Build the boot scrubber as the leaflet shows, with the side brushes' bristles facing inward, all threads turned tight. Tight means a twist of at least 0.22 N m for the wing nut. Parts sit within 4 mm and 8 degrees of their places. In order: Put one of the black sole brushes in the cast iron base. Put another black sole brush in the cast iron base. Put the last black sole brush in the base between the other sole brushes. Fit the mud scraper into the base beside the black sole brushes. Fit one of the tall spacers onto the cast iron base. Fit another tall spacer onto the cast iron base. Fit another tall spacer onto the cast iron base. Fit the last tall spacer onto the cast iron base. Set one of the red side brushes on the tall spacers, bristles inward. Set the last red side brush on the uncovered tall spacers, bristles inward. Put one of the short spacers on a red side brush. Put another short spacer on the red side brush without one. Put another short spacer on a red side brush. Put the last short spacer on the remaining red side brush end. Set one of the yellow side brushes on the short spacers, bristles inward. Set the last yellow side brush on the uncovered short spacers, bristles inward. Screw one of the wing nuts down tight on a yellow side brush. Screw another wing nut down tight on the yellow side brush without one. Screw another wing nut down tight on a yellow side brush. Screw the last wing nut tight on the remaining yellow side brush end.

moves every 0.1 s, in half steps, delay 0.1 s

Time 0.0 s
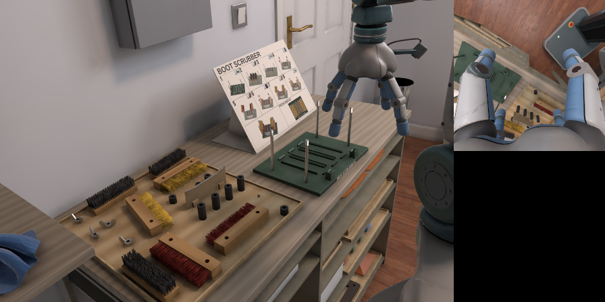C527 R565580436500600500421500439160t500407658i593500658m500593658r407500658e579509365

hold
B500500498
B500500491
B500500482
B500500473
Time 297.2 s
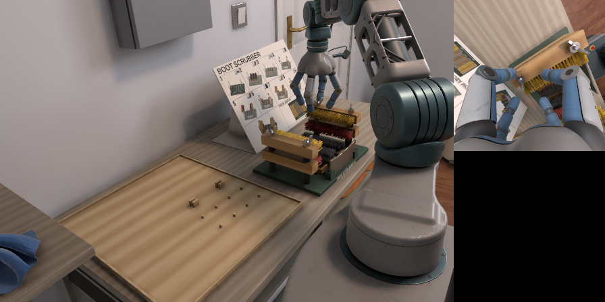C527 R560605522499600500449500414070t500455658i543500657m500543657r457500658e568523452

R509502516499474499500t500514499
R507502517500472500500t500513500i488500500m500488500r513500500
R509500516500472500500t500512500i488500500m500488500r513500500
R510500515501474499500t500512500i488500500m500488500r513500500
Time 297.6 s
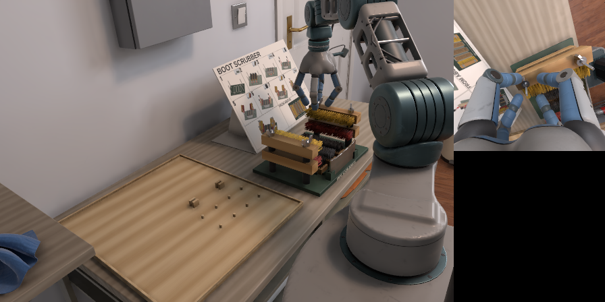C527 R562605525500600499466499406043t500470657i531500657m500532657r469500658e569527455

Rt500505500i489500500m500489500r506500500
R503500503500508500500t500505500i495500500m500495500r505500500
R500500500500550500500t500501500i499500500m500499500r503500499
R499500501500588500500t500507497i493500496m500493496r510500495
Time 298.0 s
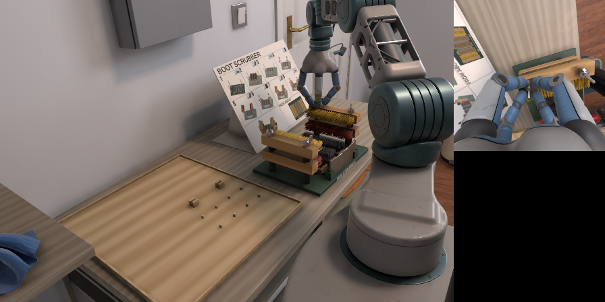C527 R563605527500600500474500403021t500480658i519500658m500519657r480500658e569528456

R499498499501608499500t500511494i485500492m500485492r517500491e497496500
R501498499501612499500t500512494i485500492m500484492r516500492
R501500499500612500500t500511495i486500492m500485492r515500492
R501500499500612500500t500510495i490500494m500486492r515500491
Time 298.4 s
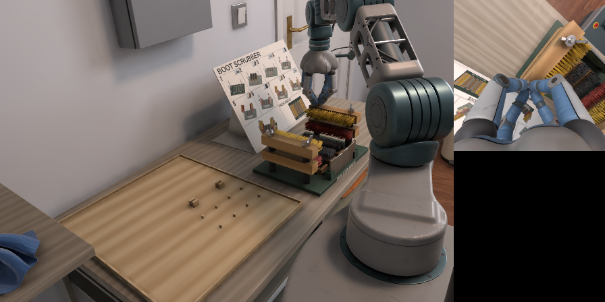C527 R563605527501600500417501444010t500485655i511500653m500514655r488500655e568527456

R500500497500612500500t500508496i493500497r515500492
R500500497500612500500i494500497m500487493r513500493
R499500499500610500500t500507497i495500498m500490495r509500496
R500502497499610499500i496500498m499491495r509500495
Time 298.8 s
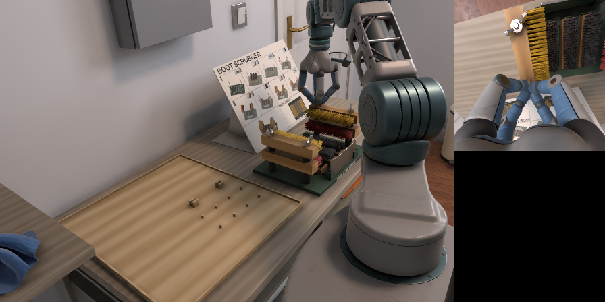C527 R563605527500600500401500512008t500486655i510500652m500513654r491500653e566525456

R500502497500612500500t500506497i497500499m499492496r508500495e494498502
R501502499500612500500t500503498i498500500m499493497r508500496
R501502499500612500500t500502499i498500499m500494497r504500498
R500502497500612500500t500501499i499500499m500495497r503500498
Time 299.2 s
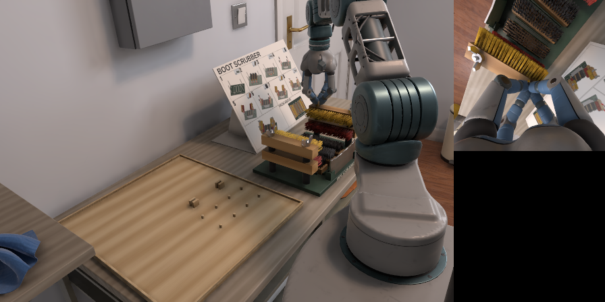C527 R563605527501600500449500586007t500488655i510500653m500513655r491500653e564525456

R500502497500612500500i499500499m500496497r502500499
R500502497500612500500t500501499i499500500m500496498r501500499
R499502499500612500500t500503499i498500500m500494497r502500499e496500501
R499502499500612500500t500505498i495500498m500490495r505500497
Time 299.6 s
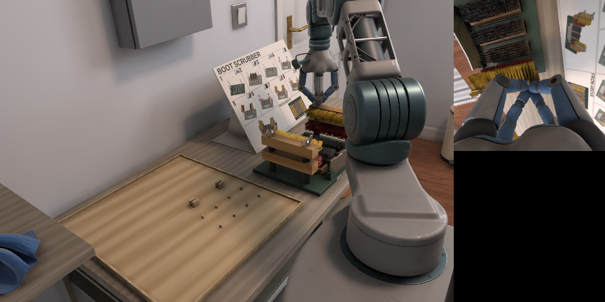C527 R563605527501600500527500596010t500486655i511500653m500515655r491500653e562524457

R499502499500612500500t500506497i494500497m500489494r507500496
R499502499500604500500r506500497
R499502499500568500500i496500498m500490495
Rt500505497m500491495r505500498
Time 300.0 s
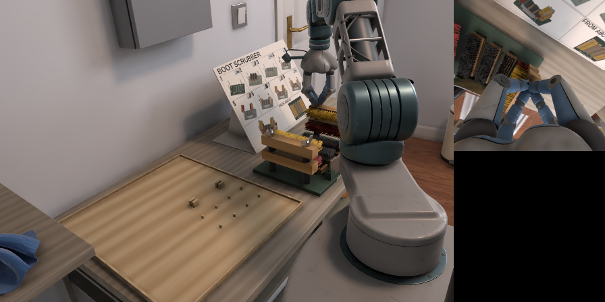C527 R563605527501600499583500556010t500486655i510500653m500515655r491500653e560524457

hold
hold
R499504499500528500500
R499504499500548500500t500506497m500489494r506500497
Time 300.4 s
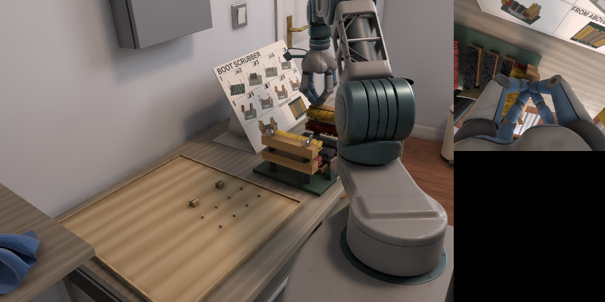C527 R563605527500600499592500539011t500486655i510500653m500515655r490500654e560524457

R499502499499538499500
Ri495500498m500488494
hold
hold
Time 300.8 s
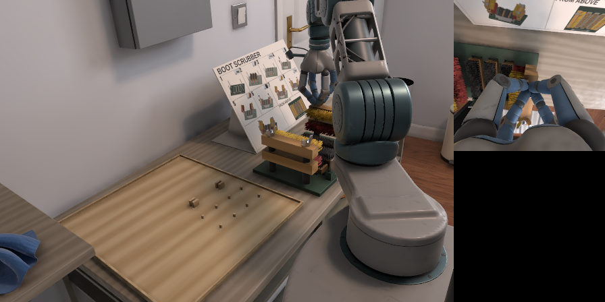C527 R563605527501600499598499518011t500485655i510500653m500515655r490500654e559524457

R499502499500496500500t500503499i498500499m500494497r503500499
R499500499500488500500t500500499i500500499m500500499r501500500
R499498499500488500500t500498500i502500500m500502500r498500500
R499494499500492500500t500496500i504500500m500504500r496500500
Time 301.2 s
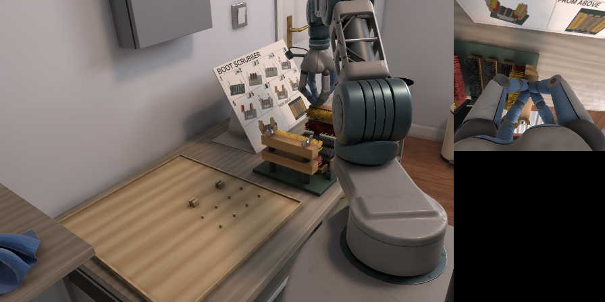C527 R563605527501600499597499522011t500485655i510500653m500516656r490500654e559524457

R500486500t500493501i509500502m500507501r490500501
R500476500t500491501i513500503m500508501r487500502
R501474499500500500500t500494502i511500504m500507501r489500503
R500480500500494500500t500497501m500503500
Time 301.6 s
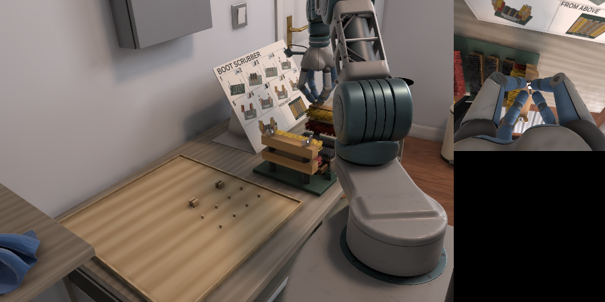C527 R563602527501600499597499526025t500478656i518500655m500522657r482500655e559523457

R500488500500464500500t500499501m500501501
R500496500500430500500r498500501
R500500500499412501500
R500500500499408501500
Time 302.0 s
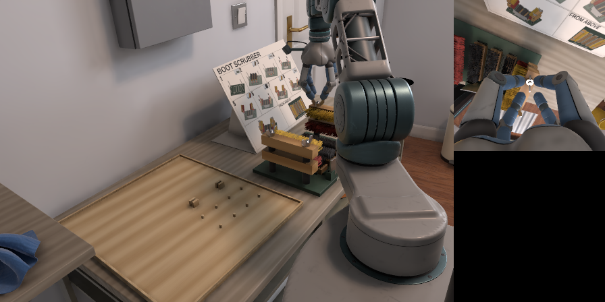C527 R563599527501600499590499543032t500475657i525500657m500526657r476500657e559523456

R500500500500410500500
R500500500500410500500e514502498
R500500500500410500500
R501500499499410501500
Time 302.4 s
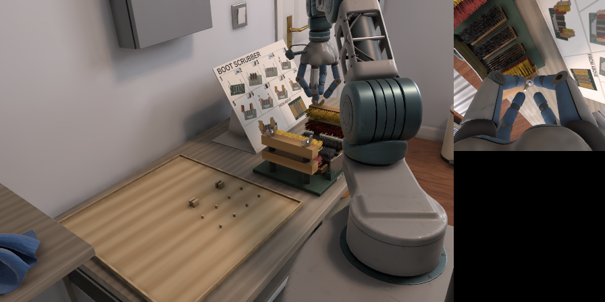C527 R563599527501600500537500593032t500475657i525500657m500526658r475500657e562523456

R497500500499410501500
R499502501500416500500
R501512501500446500500
R501524499
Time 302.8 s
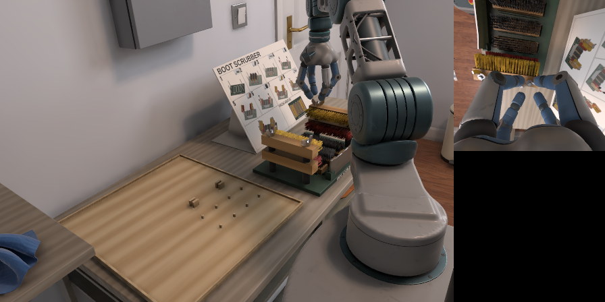C527 R563599527501600500481500598032t500475657i525500657m500526658r475500657e563523456

R499530499
R499526499
R500514500
hold
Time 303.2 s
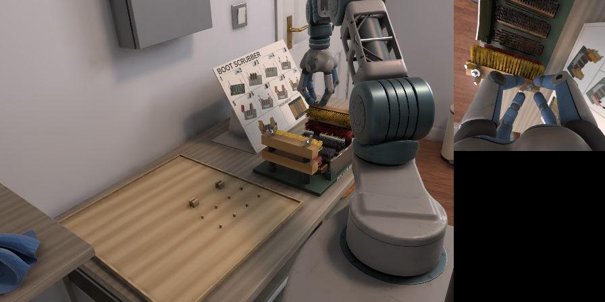C527 R563605527501600500465501594032t500475657i525500657m500526658r475500657e564524457

hold
hold
R499498501500494500500t500505500i495500500m500494500r505500500
R500496503501490501500
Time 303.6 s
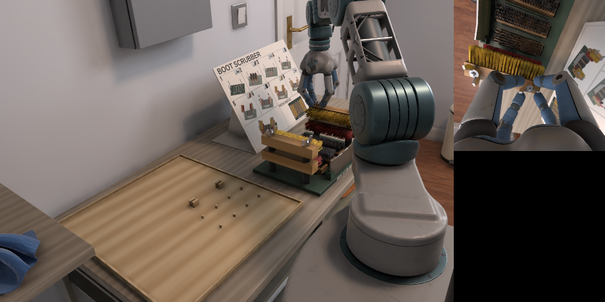C527 R563605527501600500466501594032t500475657i525500657m500526658r475500657e564525457

R500498503501496501500t500505500i495500500m500494500r505500500
R500500500501510501500t500504500i495500500m500495500r505500500
R500500500500548500500t500506497i491500496m500490495r509500496
R500498500500580500500t500502500i498500500m500498500r502500500
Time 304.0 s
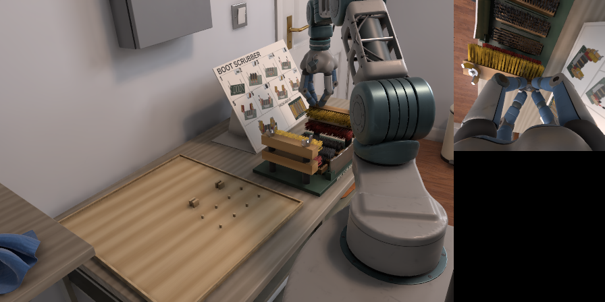C527 R563605527500600501469499595019t500481658i519500657m500519658r481500657e564525457

R500498500500562500500t500506498i491500496m500490496r508500496
R500500500500526500500t500510495i482500490m500485492r517500491
Rt500512494i478500488m500482490r522500489
Rt500495502i499500500m500507503r501500500
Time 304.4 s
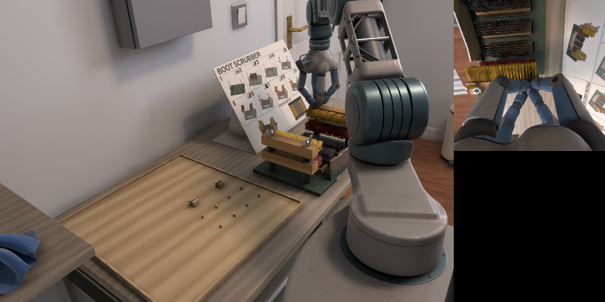C527 R563605527500600500502500600005t500487655i518500657m500511655r482500657e563524457

Rt500492504m500510504
R500500500500512500500t500491504m500511504r501500500
R500500500500528500500t500496502i497500500m500506503r502500500
R500500500500530500500t500501500i497500499m500501501r503500500
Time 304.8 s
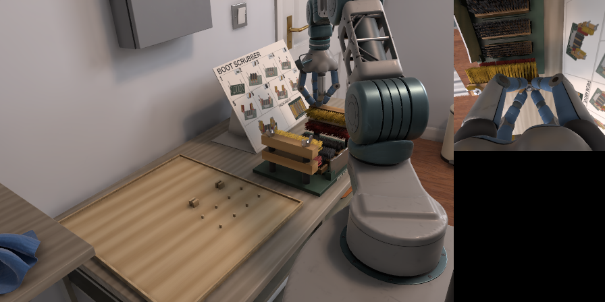C527 R563605527500600500507500600019t500481658i520500658m500519658r480500658e563524457

R500502500500520500500i496500499m500498500
Ri495500498m500498499r505500498
hold
Ri494500498r506500498
R500502500500502500500t500494500i500500498m500505500r500500498
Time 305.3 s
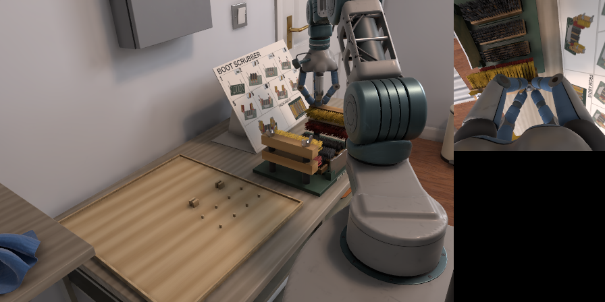C527 R563605527500600500515500599016t500483658i520500659m500518658r480500659e562524457

R500502500500476500500t500482500i514500497m500517500r486500498
R500500500500454500500t500474500i527500497m500526500r473500498
R500484500500464500500i530500497r470500498e511502498
R499464499i517500500r484500500e507496493
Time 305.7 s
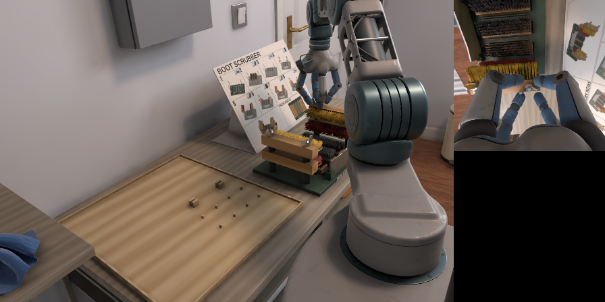C527 R563605527500600500497500600045t500467658i530500657m500531658r470500657e563524457

R500438494i504500501r496500501
R498422486r502500501
R497418470
R498426453
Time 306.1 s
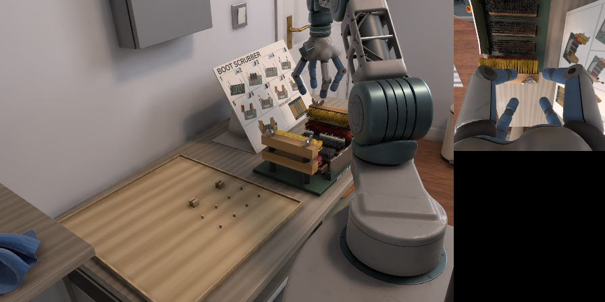C527 R563593526500600501491500600069t500456658i546500657m500544658r454500657e564521454

R497440446
R497454449
R498470462
R499480474
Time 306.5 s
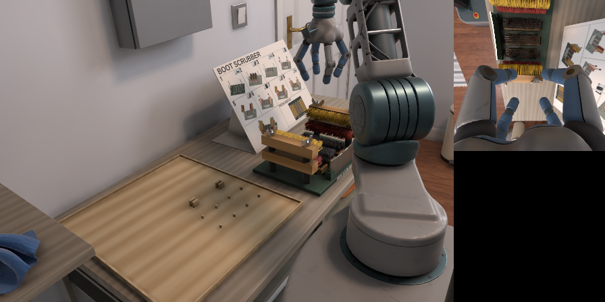C527 R562580516500600501491499600070t500456658i545500657m500544658r455500657e564512443

R499490487
hold
hold
hold
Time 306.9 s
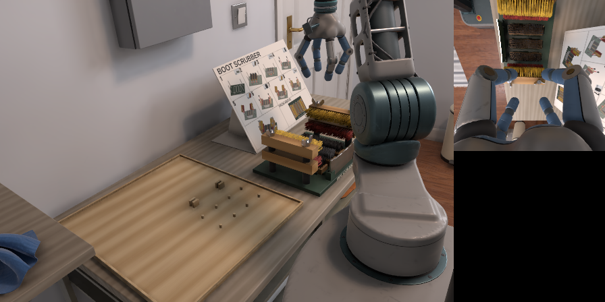C527 R562577512500600501492499600070t500456658i545500657m500544658r455500657e564509440

R499500499
hold
hold
hold
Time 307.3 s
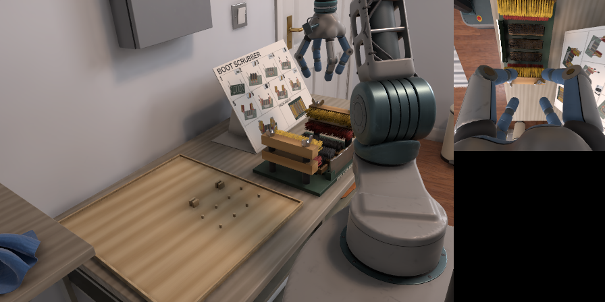C527 R562577512500600500492500600070t500456658i545500657m500544658r455500657e564509440

hold
hold
hold
hold
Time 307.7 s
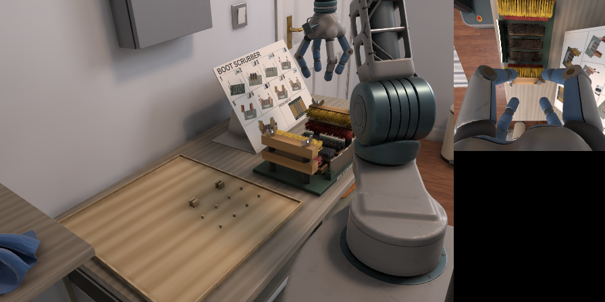C527 R562577512500600500492500600070t500456658i545500657m500544658r455500657e564509440

done
